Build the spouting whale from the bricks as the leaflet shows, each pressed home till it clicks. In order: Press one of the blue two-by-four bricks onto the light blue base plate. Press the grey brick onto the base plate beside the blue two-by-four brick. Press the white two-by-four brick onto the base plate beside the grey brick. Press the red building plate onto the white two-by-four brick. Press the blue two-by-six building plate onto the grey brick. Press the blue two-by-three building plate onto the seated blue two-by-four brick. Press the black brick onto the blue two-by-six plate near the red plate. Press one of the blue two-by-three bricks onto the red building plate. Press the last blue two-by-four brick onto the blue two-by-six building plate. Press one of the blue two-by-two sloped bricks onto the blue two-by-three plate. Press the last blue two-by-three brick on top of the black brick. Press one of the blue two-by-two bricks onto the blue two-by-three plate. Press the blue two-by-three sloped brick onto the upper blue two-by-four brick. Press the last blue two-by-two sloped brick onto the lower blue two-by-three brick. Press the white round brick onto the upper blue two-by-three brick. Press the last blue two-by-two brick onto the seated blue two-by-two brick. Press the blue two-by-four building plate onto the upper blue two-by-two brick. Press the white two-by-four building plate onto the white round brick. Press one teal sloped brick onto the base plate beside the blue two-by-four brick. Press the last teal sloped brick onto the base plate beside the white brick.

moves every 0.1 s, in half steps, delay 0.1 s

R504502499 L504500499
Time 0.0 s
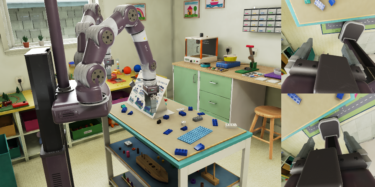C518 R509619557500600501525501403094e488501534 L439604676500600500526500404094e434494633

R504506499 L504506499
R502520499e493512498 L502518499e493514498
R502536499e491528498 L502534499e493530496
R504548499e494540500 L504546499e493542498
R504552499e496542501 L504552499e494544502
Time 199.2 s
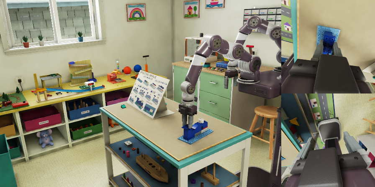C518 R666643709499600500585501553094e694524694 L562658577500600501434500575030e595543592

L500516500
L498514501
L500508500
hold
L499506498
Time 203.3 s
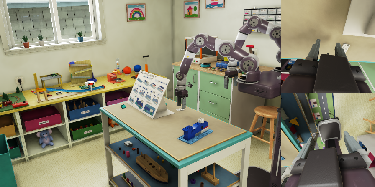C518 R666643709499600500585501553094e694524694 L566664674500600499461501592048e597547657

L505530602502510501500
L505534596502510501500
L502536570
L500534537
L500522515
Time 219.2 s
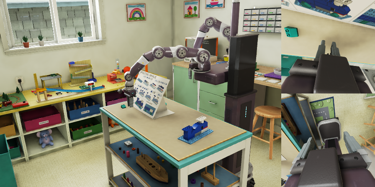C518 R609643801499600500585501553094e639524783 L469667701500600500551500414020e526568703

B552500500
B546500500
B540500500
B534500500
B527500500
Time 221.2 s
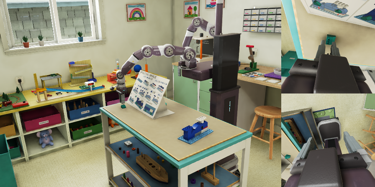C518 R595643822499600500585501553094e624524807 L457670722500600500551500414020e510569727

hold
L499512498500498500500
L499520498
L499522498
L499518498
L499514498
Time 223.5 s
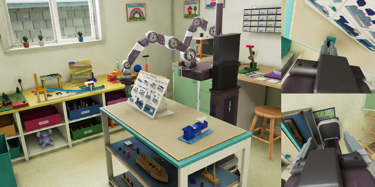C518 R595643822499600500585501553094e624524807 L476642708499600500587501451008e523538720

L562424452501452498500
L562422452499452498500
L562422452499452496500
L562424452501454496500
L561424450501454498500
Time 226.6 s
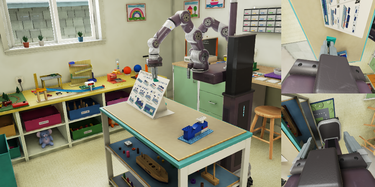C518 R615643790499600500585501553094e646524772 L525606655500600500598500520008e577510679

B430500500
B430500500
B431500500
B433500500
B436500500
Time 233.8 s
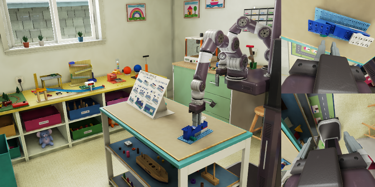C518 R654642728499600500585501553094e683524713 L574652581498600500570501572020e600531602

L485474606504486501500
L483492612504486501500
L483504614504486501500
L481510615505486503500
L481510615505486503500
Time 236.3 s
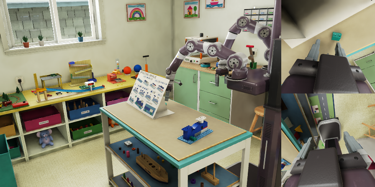C518 R654643728499600500585501553094e683524713 L542667722483599502512500599049e590564690

L490512525
hold
hold
hold
L502502493
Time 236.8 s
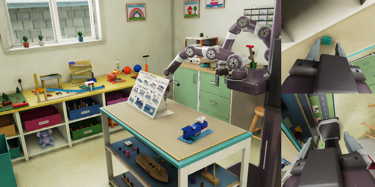C518 R654643728499600500585501553094e683524713 L541669727483598502512500599049e590567691

L505504488
hold
hold
L499502498
hold
hold
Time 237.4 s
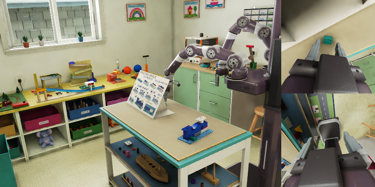C518 R654643728499600500585501553094e683524713 L542670726483598502512500599049e590566691

hold
L503510497500498500500
L505518497
L503532497
L501538498
L499534498500500500500
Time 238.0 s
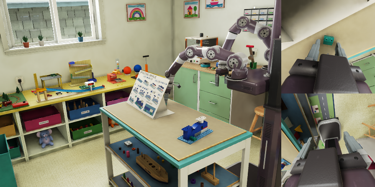C518 R654643728499600500585501553094e683524713 L542675726483598502511500599049e590570692

L499526498500500500460
L499514498500500500460
L499506498500500500460
L499500498500500500490
L499498498500500500490
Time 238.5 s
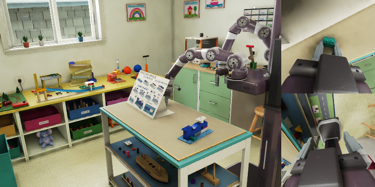C518 R654643728499600500585501553094e683524713 L543678725483599501511500599030e590573692

L501490496500500500490
L506478490500498500500
L518474474500488500500
L534476456500474500500
L547488437500458500500
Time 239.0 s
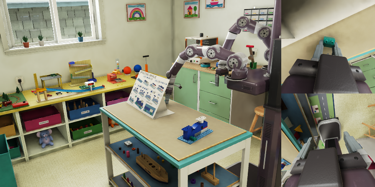C518 R654643728499600500585501553094e683524713 L547673721482598500502500600030e591564691

Re504500499 L557504427499446498500e508452492
L556518425499446498500e507470494
L552526432499452498500e505488495
L537528453500470500500e503500497
L518526474500488500500
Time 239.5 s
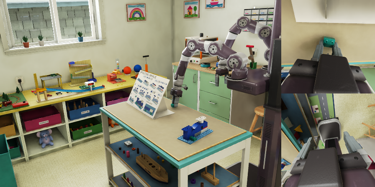C518 R654643728499600500585501553094e683524712 L560676704484598493461500592030e592557688

L508518490
hold
hold
hold
L498504499500500500512
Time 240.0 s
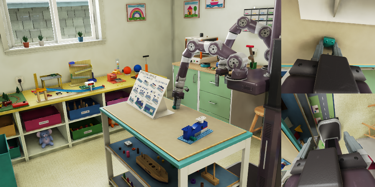C518 R654643728499600500585501553094e683524712 L561678703484598493460500592030e592558689

hold
hold
hold
L499492498
L499474498
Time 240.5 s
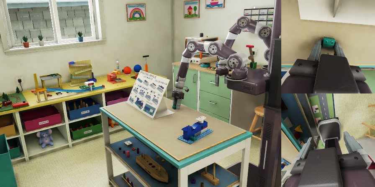C518 R654643728499600500585501553094e683524712 L561678703484598493460500592042e592558688

L498464499499508498500
L498466499501522498500
L498474499501542496500
L498482499500558494500
L498490499500566492478
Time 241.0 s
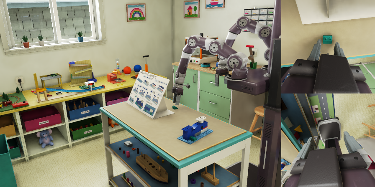C518 R654643728499600500585501553094e683524712 L561669703486599499493500600042e592550686

L499494498500570492500
L500494500498572492500
L499494498498572492500
L499494498495572491500
L499494496495574491500
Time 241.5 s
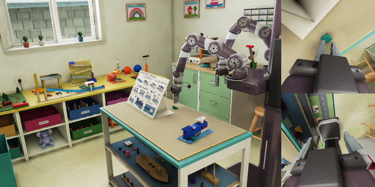C518 R654643728499600500585501553094e683524712 L561667703494600503550500587020e590548683

L497492495494572493500
L494492493495570495500
L492496492495562497500
L487504491495546497500
L485516492498528499500
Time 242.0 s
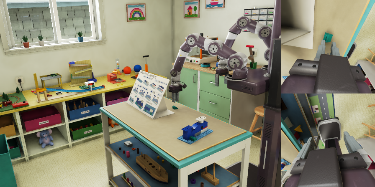C518 R654643728499600500585501553094e683524712 L559665702500600500589500545020e589549681

L490530492
L497532495500502500500
L498518499
hold
L499502498500500500500
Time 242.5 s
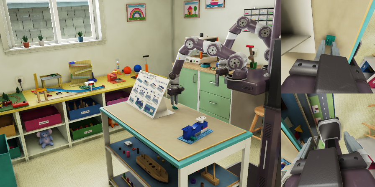C518 R654643728499600500585501553094e683524712 L558670701500600500592500540020e587553682

hold
L499506496
L499512496
L499518496500502500500
L499520498
L499516498
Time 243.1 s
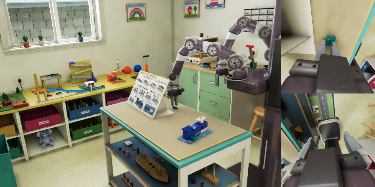C518 R654643728499600500585501553094e683524712 L558673701500600500592500539020e586555682

hold
L498504499
L498504499500500500479
hold
hold
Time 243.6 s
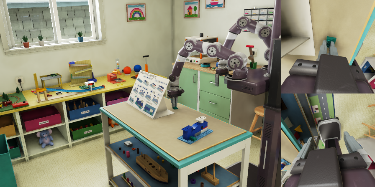C518 R654643728499600500585501553094e683524712 L558674701500600500592500539008e586556682

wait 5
L501500498
hold
hold
hold
L506494490
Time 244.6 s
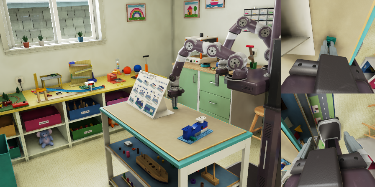C518 R654643728499600500585501553094e683524712 L558674701500600500592500539008e586556682

L516484475
L531480446
L543482420
L547486406500498500500
L548488402500496500500
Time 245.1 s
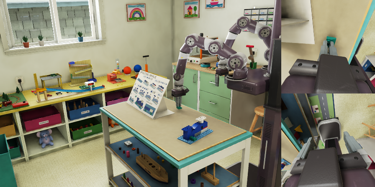C518 R654643728499600500585501553094e683524712 L567669685499600500592500540008e587546674

L550488402498494499500
L550488402498492499500
L548488402499490498500
L548488402499490498500
L548488402498490499500
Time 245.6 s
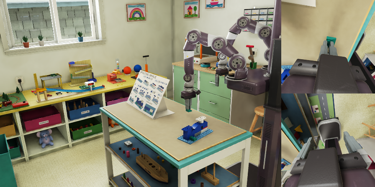C518 R654643728499600500585501553094e683524712 L581665660500600501588500547008e586538658

L548488402498490501500
L548490400498492501500
L550492400498492499500
L550490402498490499500
L550490402498490499500
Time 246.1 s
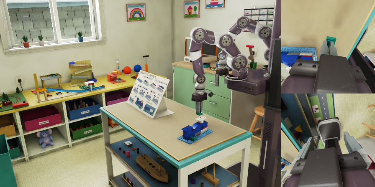C518 R654643728499600500585501553094e683524712 L594661635499600500584500554008e588535634

L550490400498490499500
L548490400498490499500
L543490399498492499500
L534494397498492499500
L515508401498492499500
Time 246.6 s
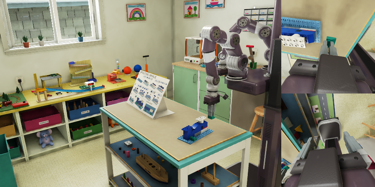C518 R654643728499600500585501553094e683524712 L607658606499600500579500561008e602531605

L490522409498492499500
L458540429498492499500
L437550453499492498500
L439544475
L457532487
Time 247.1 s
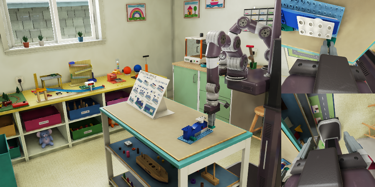C518 R654642728499600500585501553094e683524712 L598667593501600500576499566008e600540596

L478518494
L491508496
L496504499500498500500
L498502499500498500500
Le527502522
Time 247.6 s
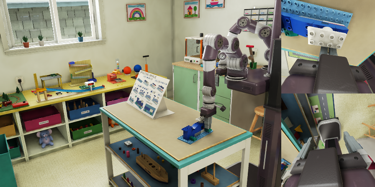C518 R654643728499600500585501553094e683524712 L595669592500600500575500566008e598542596

Le527502522
Le526504520
Le526504520
Le526504520
L498504501
Le525504522
Le525502522
Le525502522
Le525502522
Le525502522
Le525502522
Le525502522
Le525502522
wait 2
L491512505501500502500
L484518509503500503500e490514503
L488518509e492514502
Re500500500 L495514505e499510502
